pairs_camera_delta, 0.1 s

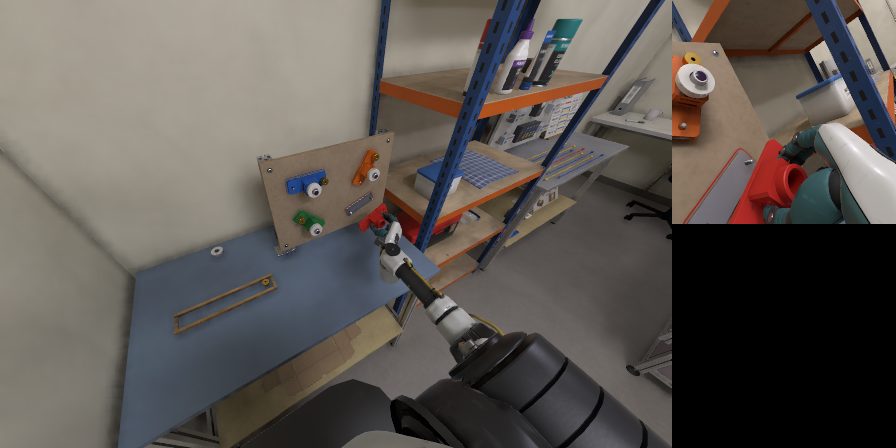R 162 -11 866, -44 -41 80, 78 -62 11, 40, tips 14 19 124, 23 74 125, 6 74 125, -10 43 56, -22 42 51. Base. Head -30 42. Camera 1544, 0 -74 -67

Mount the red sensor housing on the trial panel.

position x=-6 y=-9 z=+14 rotation rx=-0.4 ry=+0.3 rz=+3.0 grip=-15 thumb thumb_x=+4 thumb_y=+33 thumb_z=-10 index index_x=-1 index_y=-17 index_z=-4 middle middle_x=-1 middle_y=-18 middle_z=-6 ring ring_x=+0 ring_y=-1 ring_z=+0 little little_x=+0 little_y=+0 little_z=+0 | base forward=+0 left=+0 turn_left=+0.0
